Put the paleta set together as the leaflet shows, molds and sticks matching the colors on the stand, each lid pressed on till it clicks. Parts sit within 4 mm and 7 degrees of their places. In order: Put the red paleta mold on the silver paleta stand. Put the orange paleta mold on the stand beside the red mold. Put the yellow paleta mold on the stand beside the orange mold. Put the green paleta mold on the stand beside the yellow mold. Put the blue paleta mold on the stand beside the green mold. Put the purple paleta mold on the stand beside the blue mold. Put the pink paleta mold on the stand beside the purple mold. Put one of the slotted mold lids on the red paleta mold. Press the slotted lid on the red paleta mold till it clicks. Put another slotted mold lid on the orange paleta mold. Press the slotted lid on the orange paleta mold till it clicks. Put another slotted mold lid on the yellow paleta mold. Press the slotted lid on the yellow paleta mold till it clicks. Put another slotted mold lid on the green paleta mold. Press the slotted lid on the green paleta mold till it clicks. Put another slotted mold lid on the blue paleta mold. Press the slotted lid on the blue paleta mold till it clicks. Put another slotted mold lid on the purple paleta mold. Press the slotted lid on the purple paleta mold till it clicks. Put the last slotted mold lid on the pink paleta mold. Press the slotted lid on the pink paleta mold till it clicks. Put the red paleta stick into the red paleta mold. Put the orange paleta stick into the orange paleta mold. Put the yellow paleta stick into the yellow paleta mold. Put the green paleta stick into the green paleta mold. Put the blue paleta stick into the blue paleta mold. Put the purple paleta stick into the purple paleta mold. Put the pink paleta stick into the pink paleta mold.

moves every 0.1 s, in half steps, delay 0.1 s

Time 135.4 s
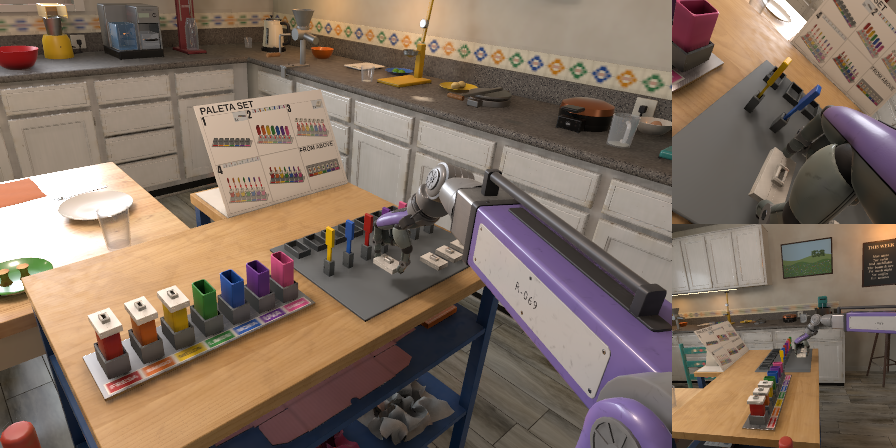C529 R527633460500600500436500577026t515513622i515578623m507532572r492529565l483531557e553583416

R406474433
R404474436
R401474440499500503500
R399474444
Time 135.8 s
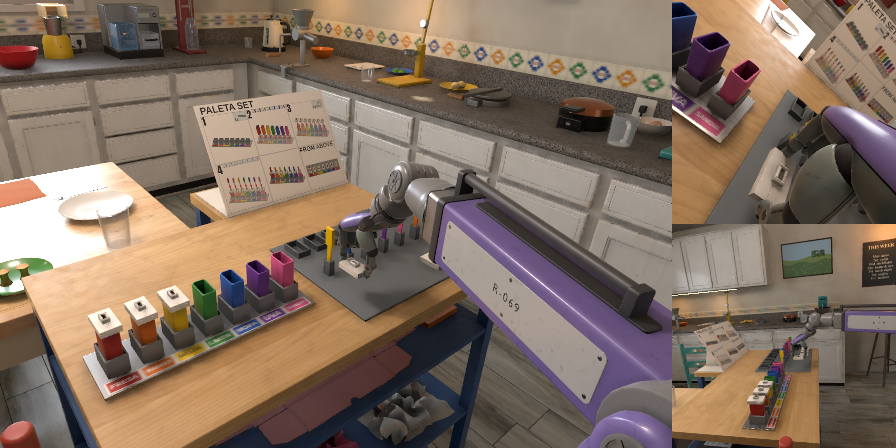C529 R508629447500600500436500577026t515513622i515578623m507532571r492528564l483531556e539579405

R398474450
R396474454498500501500
R393474457
R392474463
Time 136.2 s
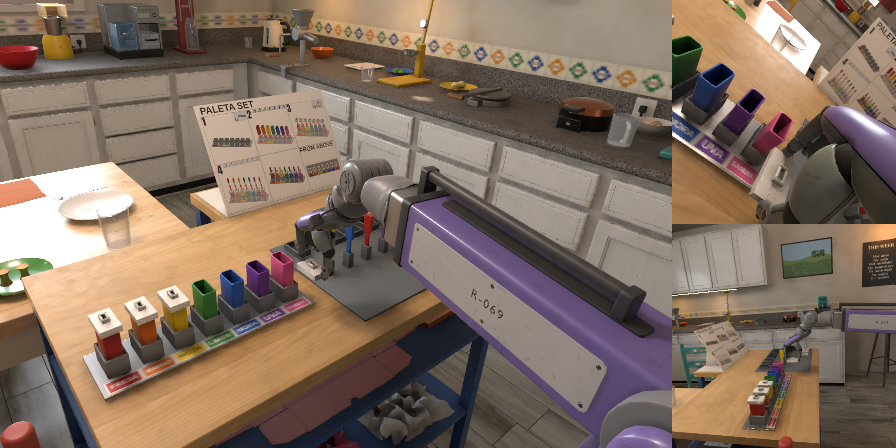C529 R491624439500600499436501577026t515513622i515578623m507532571r492528564l483531556e527576400

R390472467
R389476470
R389478470
R388486471499500503500
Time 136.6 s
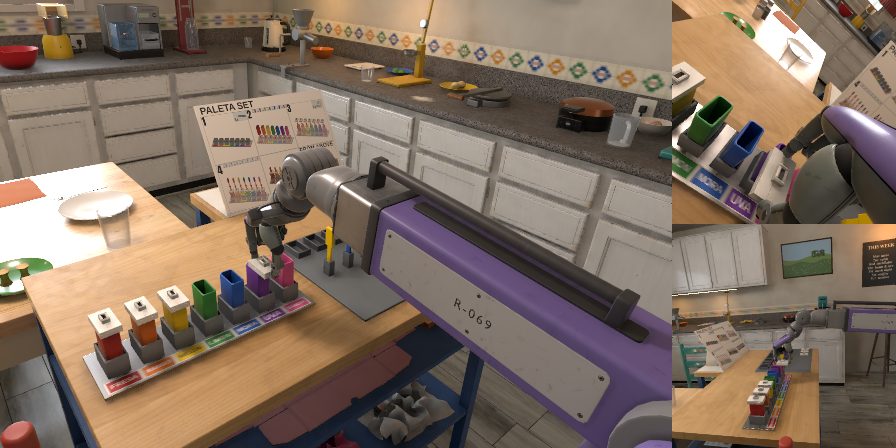C529 R469620433500600499436501577026t515513622i515578623m507532571r492528564l483531556e508572396

R388494471
R405508476
R434524483
R465528490
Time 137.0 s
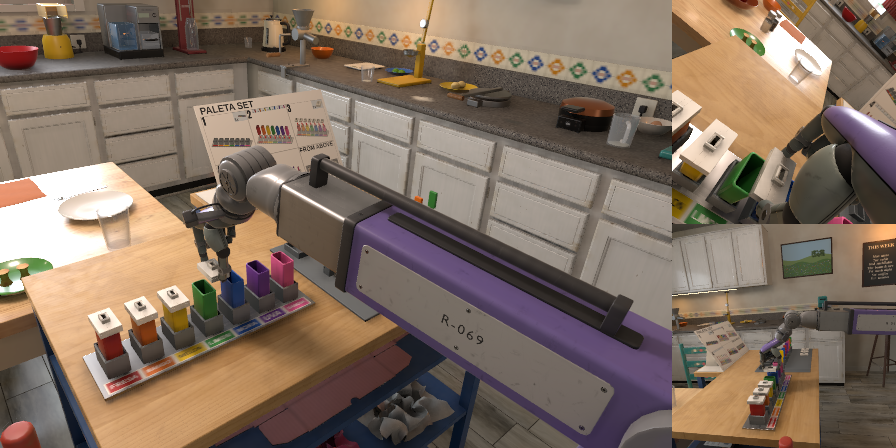C529 R447621427500600499437501577026t515513622i515578623m507532571r492528564l483531556e487572392

R488518496
R499504498
hold
hold
hold
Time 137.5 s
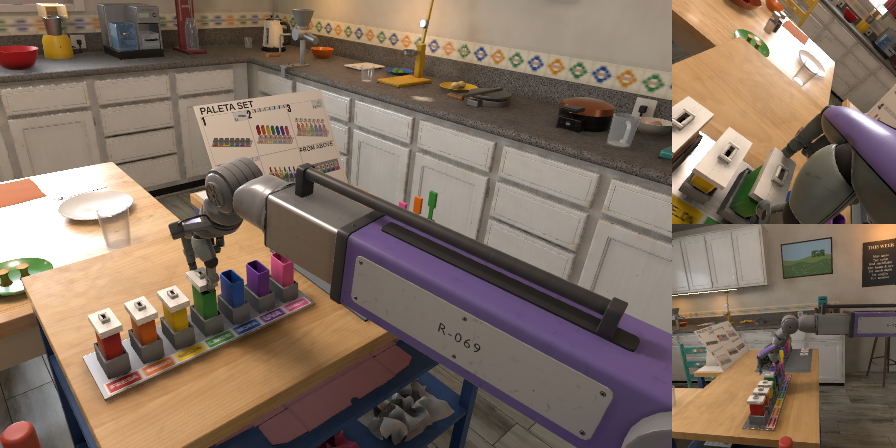C529 R446623426499600499437500577026t515513622i515578623m507532571r492528564l483531556e486575392

hold
R504498502
R506496501
hold
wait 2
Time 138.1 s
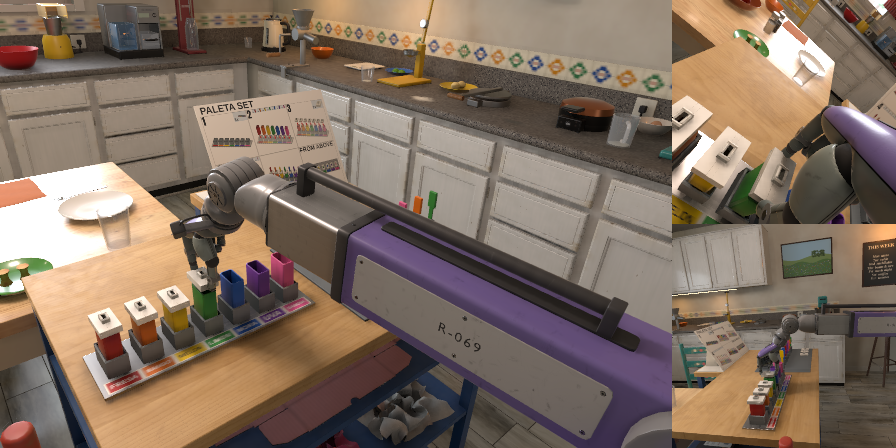C529 R446623427499600499437500577026t515513622i515578623m507532571r492528564l483531556e486575392

R503502498
R504506495502502499500
R504512495
R502514496
R503512498
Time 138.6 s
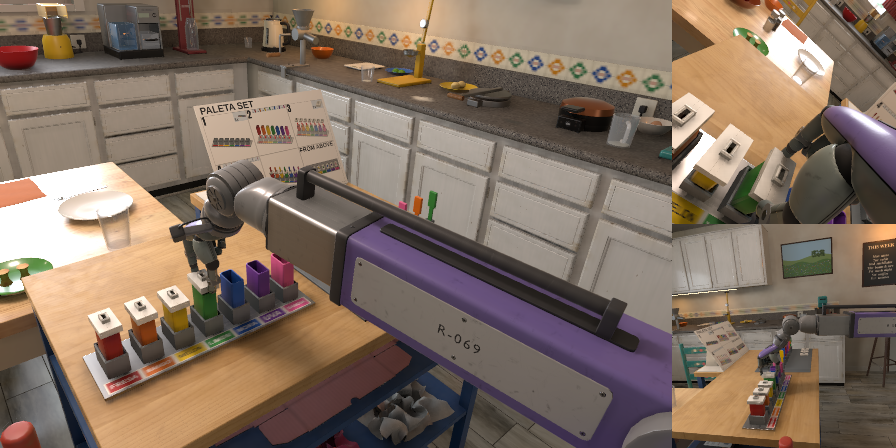C529 R446625426500600500437500578026t515513622i515578623m507532571r492528564l483531556e486576391

R503510501
hold
hold
hold
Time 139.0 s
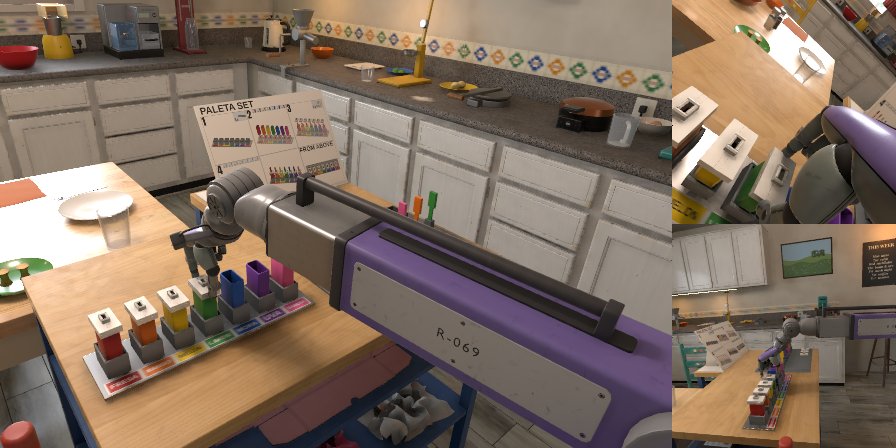C529 R446627426500600500437500578026t515513622i515578623m507532571r492528564l483531556e486578391

Rt500516497i502481498m500500499
Rt500506500i501494500r500500499
Rt500499500i500501500m500500501r500501500
Rm500500501r499500500
Rt501500500r500500499
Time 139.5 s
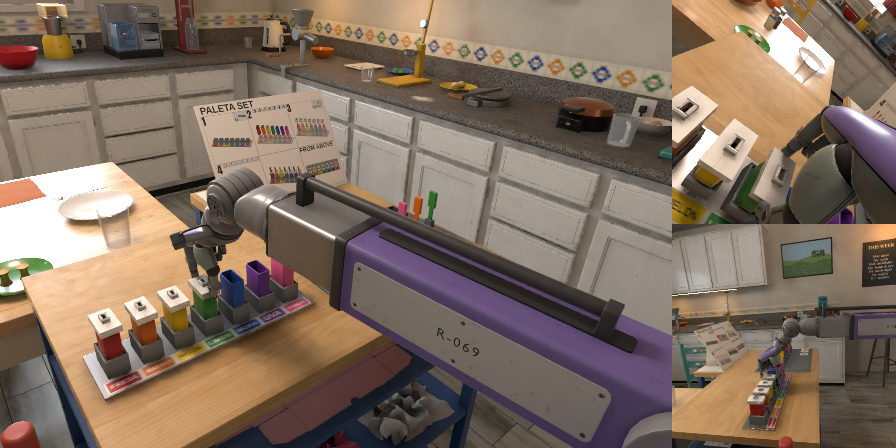C529 R446627426500600500437500578028t515512622i516579623m507532570r492529564l483531556e486578391

Rt500499500i500501500r500500499
Rt500497500i500502500
Rt500494499i500507499m500501505r500500503l500499504
Rt500496499m500502509r500501506l500500504
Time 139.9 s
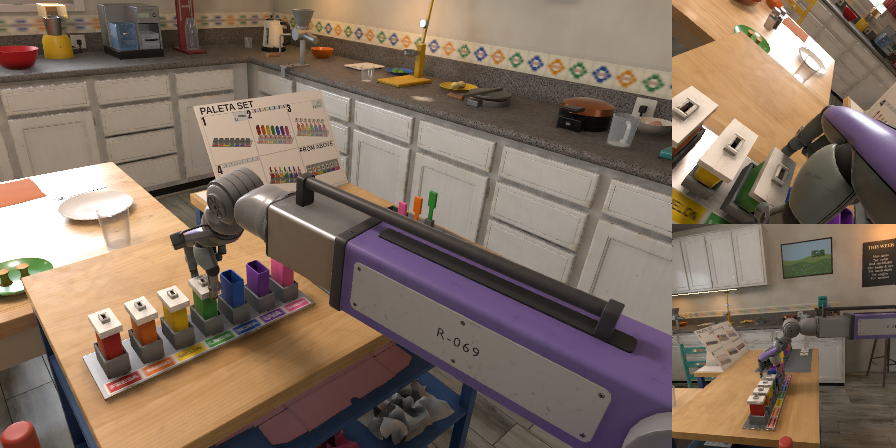C529 R446627426500600500437500578031t515510622i515581623m507532571r492529565l483531556e486578391

Rt500499500i500504500m500502509l499501507
Rt500502500m499502508l500500505
Rm499502507r499501503l500500506
R502494499r499501503l500500505
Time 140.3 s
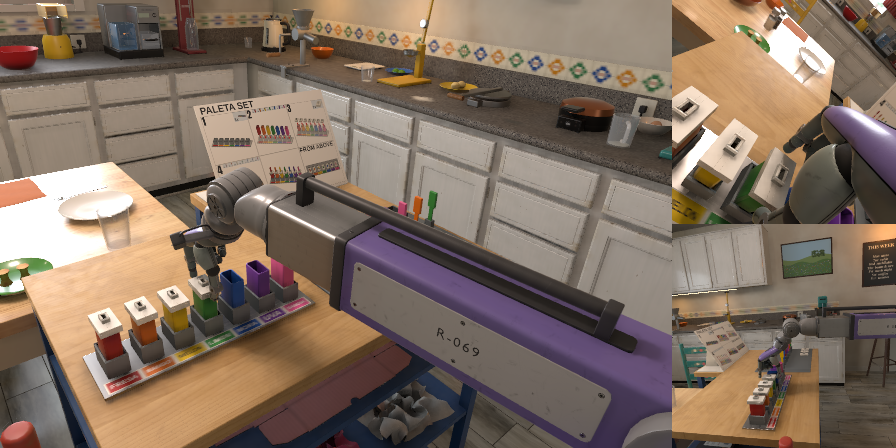C529 R446627426500600500437500578038t515507622i515587623m507535581r492530571l482531563e486578391

R502476499m500501503r500501503l500500505
R499458503r500501503l500501504
R489456517500498500500r500501503
R478470531
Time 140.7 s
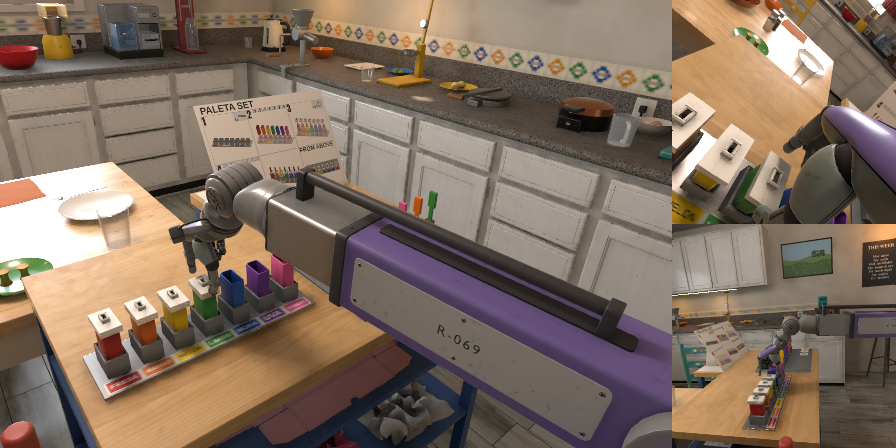C529 R446622426500600500437500578038t515509622i515587623m506536586r492531576l482531569e485573392

R470490539500496500500l500501502
R472508535r500500501
R483518521500498500500
R494522509
